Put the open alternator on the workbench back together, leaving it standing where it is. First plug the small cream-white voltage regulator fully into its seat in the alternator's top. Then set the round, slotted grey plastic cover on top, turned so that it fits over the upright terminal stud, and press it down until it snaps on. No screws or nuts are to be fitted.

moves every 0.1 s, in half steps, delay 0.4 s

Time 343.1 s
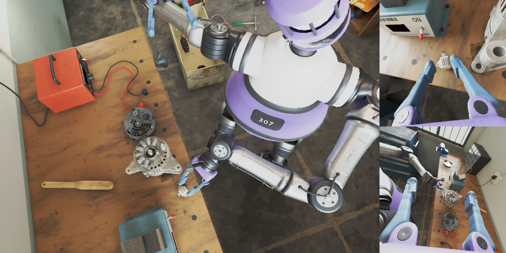C568 R484632371522539411404493474100e455681454 L485734285442566452436500577032e588700275

hold
hold
L500500500500500500468
hold
hold
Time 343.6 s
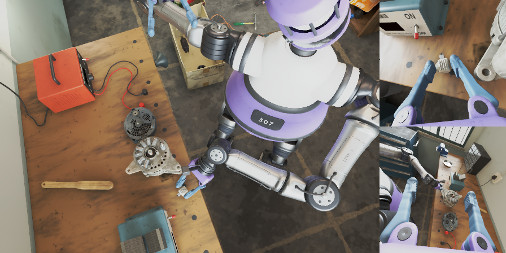C568 R484632371522539411404493474100e455681454 L482738283442566452437500577032e588702276

hold
hold
hold
hold
hold
L499472502500512500500
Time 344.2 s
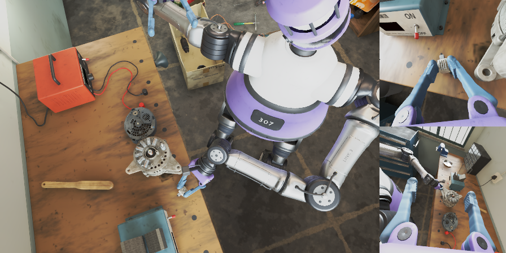C568 R484632371522539411404493474100e455681454 L482738283442566452437500577020e588702276

L499442502500524500500e522462473
L500428500500532500500e526452468
L499426502500536500500
L499428502502536501500
L499432502502536501500
L497436501500536500500
L496438503500536500500
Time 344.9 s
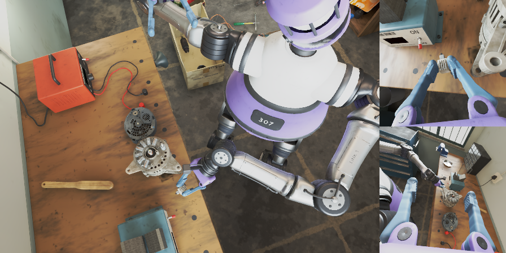C568 R484632371522539411404493474100e455681454 L482728284435566462450500586020e591696272

L496442505500536500500
L493448506500536500500
L490454511500536500500
L487460514500538500500
L485468517499538502500
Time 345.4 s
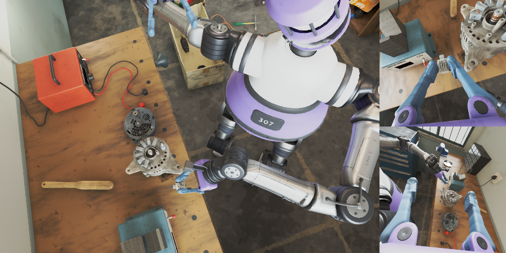C568 R484632371522539411404493474100e455681454 L482709284426566487482500598020e598685266

L482474520499536502500
L477480525500536500500
L474486527500536500500
L472492531500536500500
L472498531499536502500
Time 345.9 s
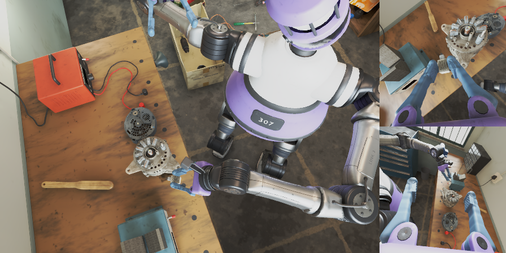C568 R484632371522539411404493474100e455681454 L479697287426566514518500598020e596681266

L469502532499536502500
L469506532498536499500
L469510532498536499500
L470512530499534502500
L478514523499524502500
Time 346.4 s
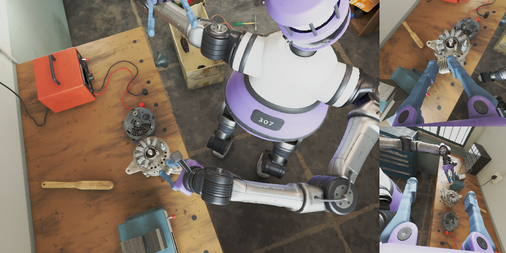C568 R484632371522539411404493474100e455681454 L472693294434565536548499588020e584681273

Re500500500 L488512512498514499500e470478535
L496506503498508499500e483482518
Le493494506
L500502500
hold
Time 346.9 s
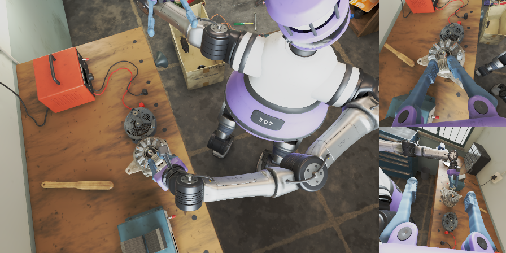C568 R484632371522539411404493474100e455681454 L464696304450565557575500566020e568678288

L500502500
L500512500502500501500
L498524499
L498528499
L499526502
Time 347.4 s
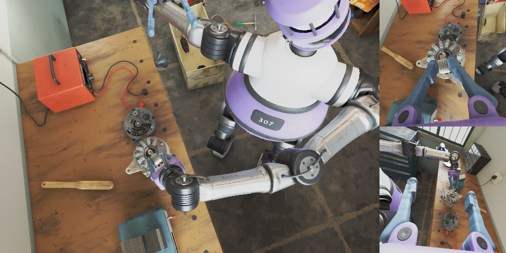C568 R484632371522539411404493474100e455681454 L463697304452566558577500563020e566676291

L498524504
L498520504
L499516502
L497514501e497496501
L497514501
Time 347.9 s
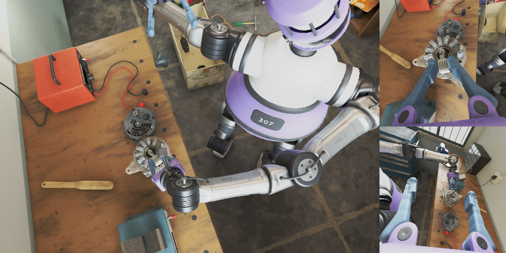C568 R484632371522539411404493474100e455681454 L463703304452565559577500563020e567679290

L499514502
L499522502
L496528503e495502502
L496528503
hold
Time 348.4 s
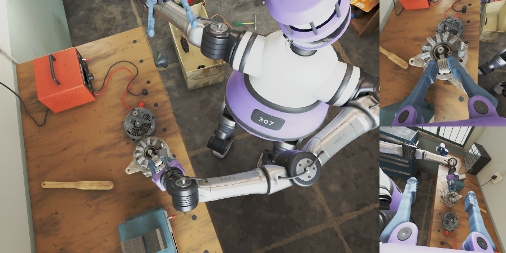C568 R484632371522539411404493474100e455681455 L462707305452565559577500563020e566680290

hold
hold
L496516503
L497508501
L498502499499502497500
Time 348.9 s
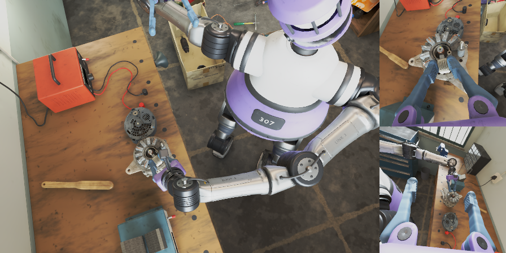C568 R485632371522539411404493474100e455681455 L463707305451564559577501563020e567680290

L500496500
hold
hold
hold
hold
R465530490509510500493 L501496498503500499514
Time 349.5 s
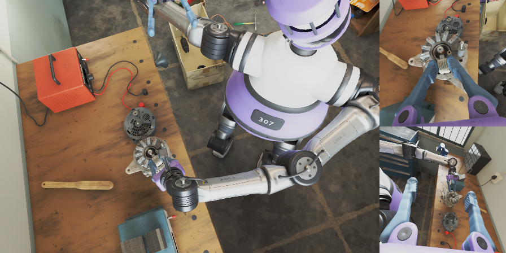C568 R484632371522539411404493474100e455681455 L463707305452565559578500563020e567679290

R430560480518520500487
R421574480521522499500
R424578484522522499486e529512527 L501496498
R428584488522520499500
R431588492522518499493 L500498500
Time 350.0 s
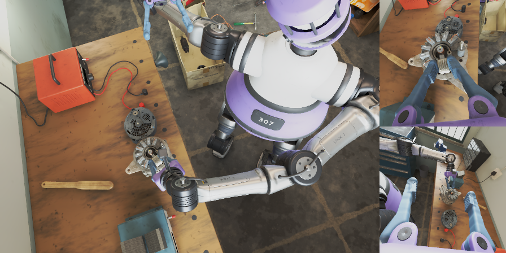C568 R479636369517543412403494478099e456681456 L462707305453565559578500562020e566679291

R436590494522518499500 L509478491
R444594496524516500494 L518458480500500500503
R451598497525512499500e518492513 L526450468
R457600497523510498493e515496511 L532452460500500500504
R465602499521510499500e514490507 L538456452
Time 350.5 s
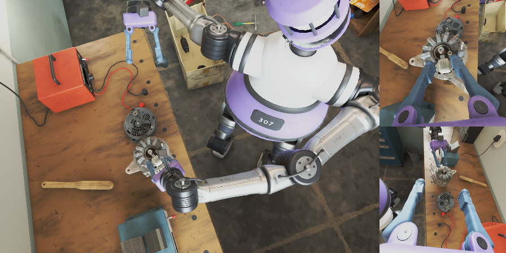C568 R458659365502561420400498496073e465683464 L463706305453565560578499563034e566679291

R472604498522508499500e510486507 L544458445500500500504
R480604495521504499500e505482504 L548462441
R487604494519502498500e500480500 L550464437500500500505
R496606494516502499500e495488496 L552468436
R502600490513498500500 L553470434500502500504
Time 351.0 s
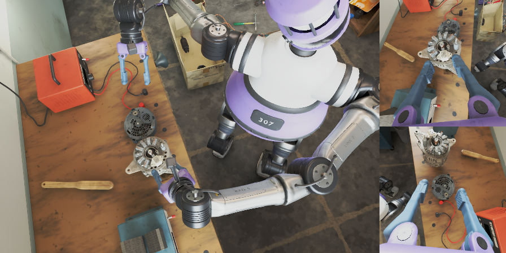C568 R446687364496576436400500506060e471682467 L472693294452565559578500563044e572673284

R505578489 L553472434
R504552491504500502500 L553472434501500498505
R504526497502500501500 L555476435
R503506499 L551478438
L539484450
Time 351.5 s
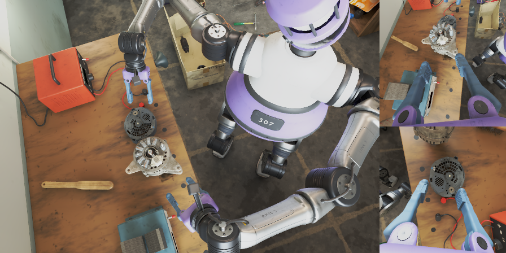C568 R444716362498585448400501506060e470677467 L486683276452565559578500563053e582669276

L528490464
L515496483
L504498495500500500503
L500500500500500500503
L500500500500500500503
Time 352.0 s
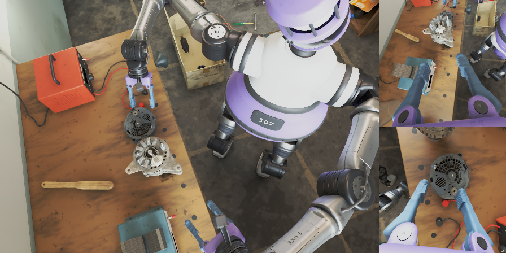C568 R445721361497586449400500506060e469676466 L499677259452565559578499563058e587664273

hold
hold
R502524487
R502546472500498500500
R502548472
R500540480
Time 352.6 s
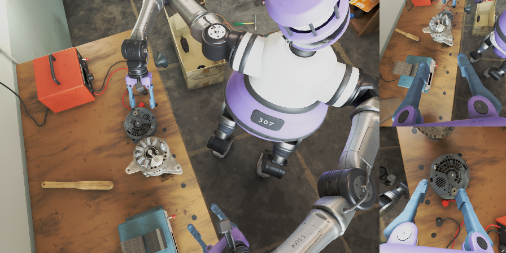C568 R445721361497586449400500506060e469676466 L500677258453565559578499563061e587663273

R502532487e484504488
R500526491 L499500502
R499514493
hold
R500504500
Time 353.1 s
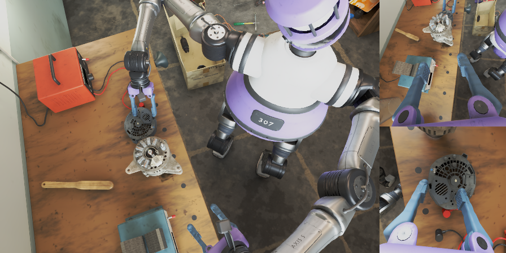C568 R445730356498586449400500505060e463674462 L500677258453565559578499563061e587663273

R500504500500500500460
R500504500501500498460
R500502500501500498460
R500504500501500498490
R500504500500500500490
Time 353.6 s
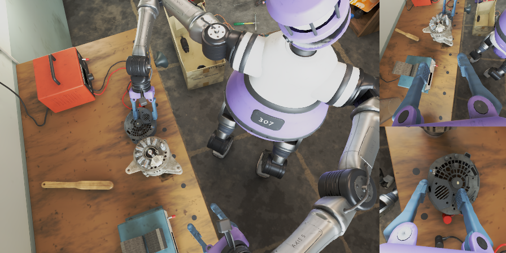C568 R445734354497586448400500505060e461675461 L500677258453565559578499563061e587663273

R500504500500500500490
R500504500500500500490
hold
hold
hold
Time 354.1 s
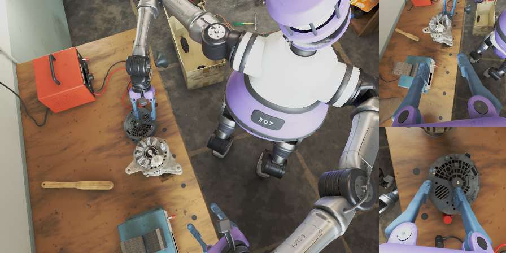C568 R446733354497586449400500505046e461675461 L500677258453565559578499563061e587663273

hold
R500478500500502500500
R501450498500506500500
R502428496500514500500
R504418495500522500500e496510498
R503418495500530500500e486510491
R502424492500534500500e475504482
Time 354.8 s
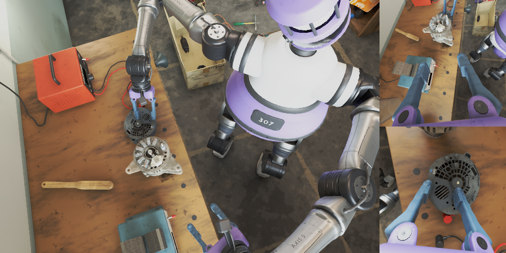C568 R446732354497586448400500506046e462675461 L500677258453565559578499563061e587663273

R502430490500534500500
R502436490500534500500
R503442488500534500500
R502448486500536500500
R505454480500536500500
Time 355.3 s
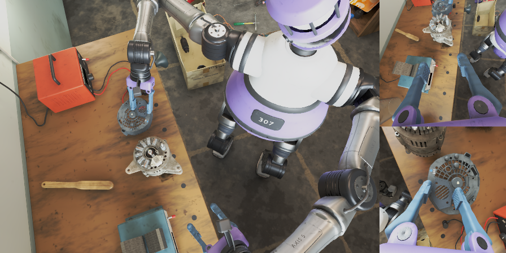C568 R446710353485586451404500529046e459676459 L500677258453565559578499563061e587663273

R507458475500536500500
R508462469500534500500
R511466463500534500500
R513472458499536502500
R516476452499536502500
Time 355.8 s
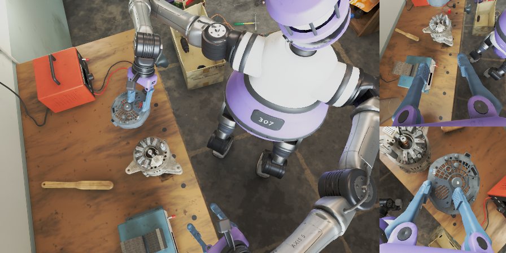C568 R447694349470586459419500559046e447675445 L500677258453565559578499563061e587663273

R518482447498534499500e477480385
R518490442500534500500e491452403
R521494437500534500500e502434412
R523496433499534502500e511432412
R524502430499534502500e517442408
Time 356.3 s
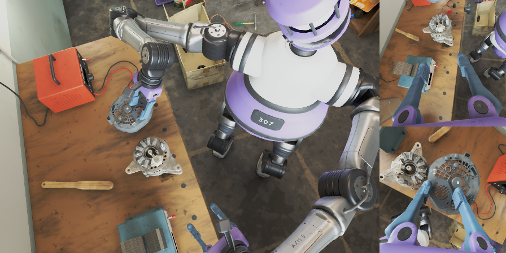C568 R451686338457586471444500583046e434672415 L500677258453565559578499563061e587663273

R524508430498534499500e523454409
R524518431498534499500e528458418
R521526437498534499500e533458425
R517534450500528500500e531462444
R510542465500520500500e524472463
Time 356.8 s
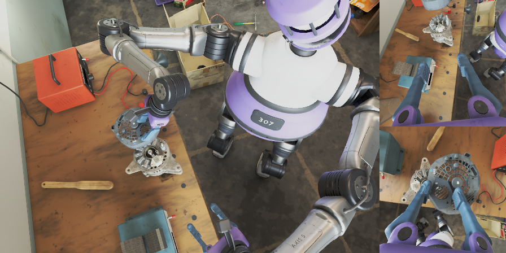C568 R456684320450586487474499597046e435657388 L500676258453565559578499563061e587663273

R504534482498512499500e515482483
R502518496498506499500e506488496
R500506500e502494501
hold
hold
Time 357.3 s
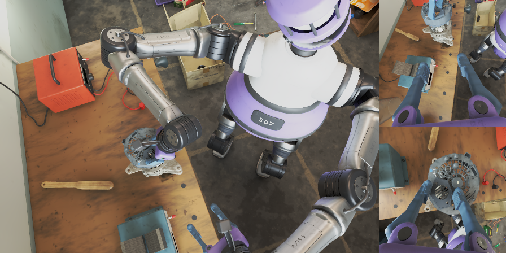C568 R461691306448586502501499600046e443646369 L500677258453565559578499563061e587663273

hold
R502506501
R502512501502498501500e504492500
R500514500e506486501
R500512500e504490500
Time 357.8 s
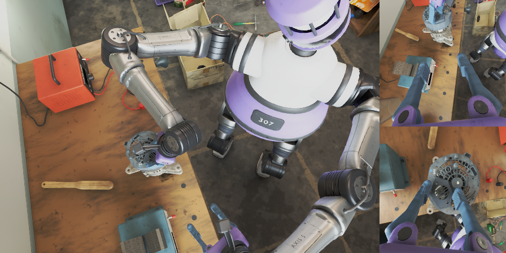C568 R461695304449586503506500600046e444645369 L500677258453565559578499563061e587663273

R500512500e501498498
R500514500e499504497
R500516500
R500514500
R500514500
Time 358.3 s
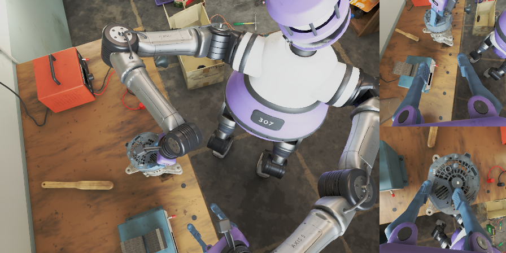C568 R462698304448586503505499600046e445643368 L500677258453565559578499563061e587663273

R499516502
R497516501
R496520500
R493524501
R493526501
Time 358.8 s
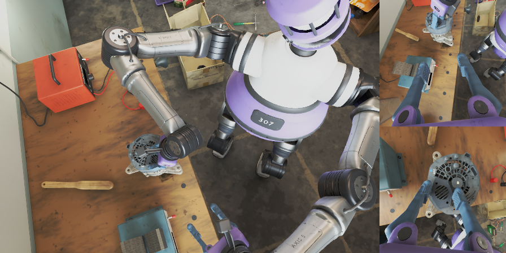C568 R462702304448586503505499600046e445644368 L500677258453565559578499563061e587663273

R493528501
hold
hold
R495520502
R496508500
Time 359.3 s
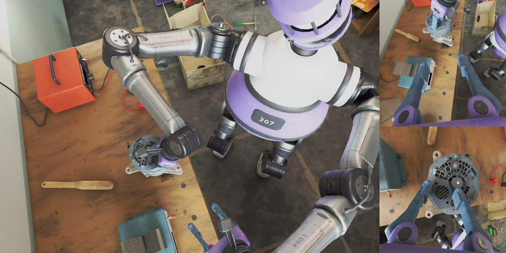C568 R462703304448585503505500600046e444645367 L501676258452565559578500563061e587663273

R497502501
R497496501
hold
hold
R498496499500500500514
L500500500
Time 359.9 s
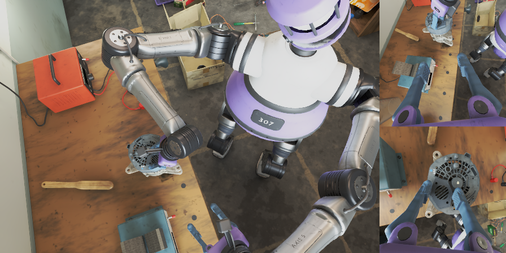C568 R462702304448586503505500600046e444645368 L500677258453565559578499563061e587663273

hold
R500498500
R504488502
R511468501e511476501
R516452499500500500505e523452502
R521442497e531442504
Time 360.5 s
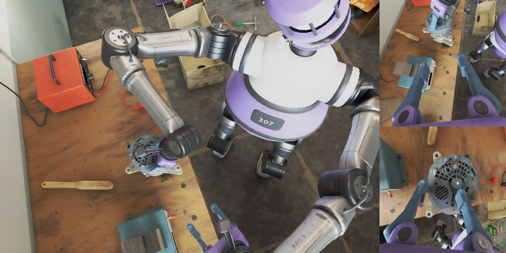C568 R461702304449586503505500600060e444645368 L500676258453565559578499563061e587663273

R528434498500500500507e534444503
R529430498e538444505
R533430500500500500508e537450502
R536428499e541450502
R528446498e538456505
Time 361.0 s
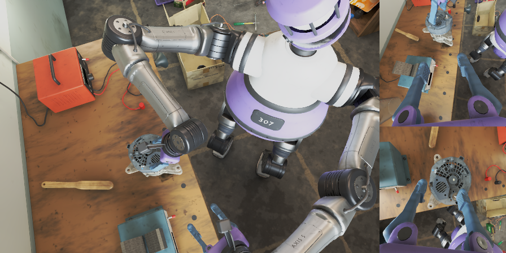C568 R466690304448586503505500600069e449636369 L500677258453565559578499563061e587663273

R512476499
hold
hold
hold
hold
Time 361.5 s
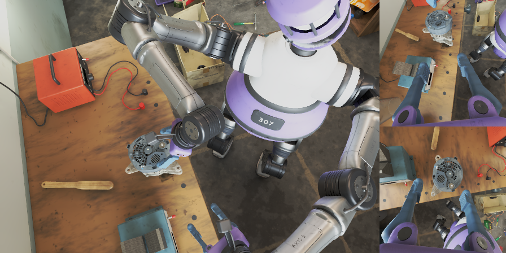C568 R474673304448586503505500600080e459622370 L500676258453565559578499563061e587663273

hold
hold
R500500500
hold
hold
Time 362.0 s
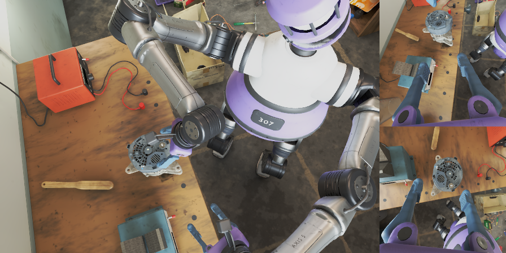C568 R474673304448586503505500600080e459621370 L500677258453565559578499563061e587663273

hold
hold
hold
hold
hold
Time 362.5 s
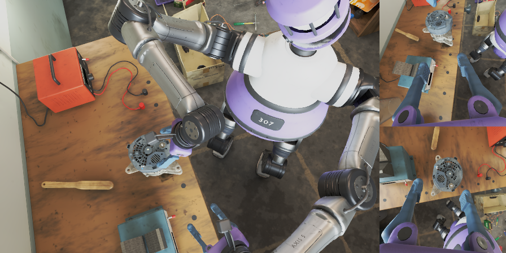C568 R474673304448586503505500600080e459621370 L500677258453565559578499563061e587663273

hold
hold
hold
hold
hold
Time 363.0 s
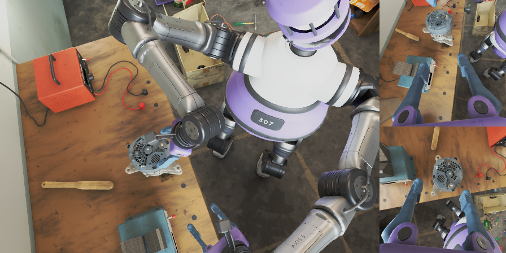C568 R474673304448586503505500600080e459621370 L500677258453565559578499563061e587663273

done
